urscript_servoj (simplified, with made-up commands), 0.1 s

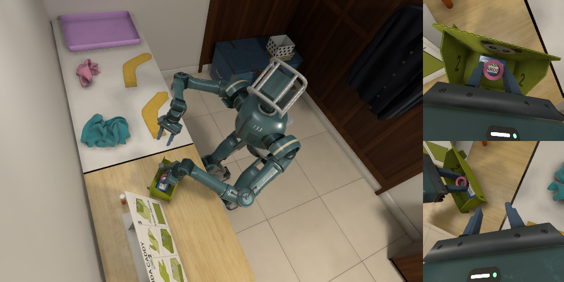R joints 82 44 -64 107 -106 86 32, 528 -146 190, 45 23 -86, 45 -89 0, 50. L joints 76 17 -68 77 -111 77 8, 590 5 93, 30 -33 -90, -73 -69 1, 41. Torso joints 285. Base. Camera 866 494 1300, -42 -39 -82, -84 52 18
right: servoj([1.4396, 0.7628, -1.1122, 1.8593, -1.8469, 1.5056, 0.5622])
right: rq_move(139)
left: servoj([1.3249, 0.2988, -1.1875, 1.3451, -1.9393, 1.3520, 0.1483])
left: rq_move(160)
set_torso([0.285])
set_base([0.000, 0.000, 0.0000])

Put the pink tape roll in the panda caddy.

left: servoj([1.2695, 0.2970, -1.2153, 1.3315, -1.9769, 1.2879, 0.1405])
left: rq_move(171)
set_base([0.000, 0.000, 0.0002])
